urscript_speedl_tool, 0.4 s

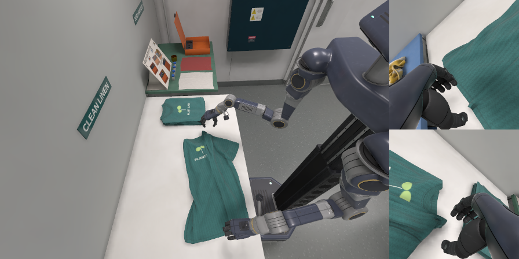R 55 927 775, -4 100 0, -100 -4 0, 49, tips 15 15 125, 21 79 125, 4 79 125, -13 80 122, -28 82 109. L 145 938 153, -4 100 0, 100 4 0, 56, tips 15 -11 124, 21 -82 125, 4 -82 125, -13 -83 121, -28 -85 109. Base. Camera 1030, -4 78 62, 100 5 0

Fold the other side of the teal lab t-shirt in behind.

speedl(in_tool([-0.004, 0.015, 0.011, 0.00, 0.00, 0.00]), a=5) # right
rq_move(124) # right
set_thumb([0.000, 0.000, 0.000]) # right
set_index([0.000, 0.000, 0.000]) # right
set_middle([0.000, 0.000, 0.000]) # right
set_ring([0.000, 0.000, 0.000]) # right
set_little([0.000, 0.000, 0.000]) # right
speedl(in_tool([0.008, 0.023, 0.002, 0.00, 0.00, 0.00]), a=5) # left
rq_move(109) # left
set_thumb([0.000, -0.003, 0.000]) # left
set_index([0.000, 0.000, 0.000]) # left
set_middle([0.000, 0.000, 0.000]) # left
set_ring([0.000, 0.004, 0.000]) # left
set_little([0.000, 0.004, 0.000]) # left
set_base([0.000, 0.000, 0.000])
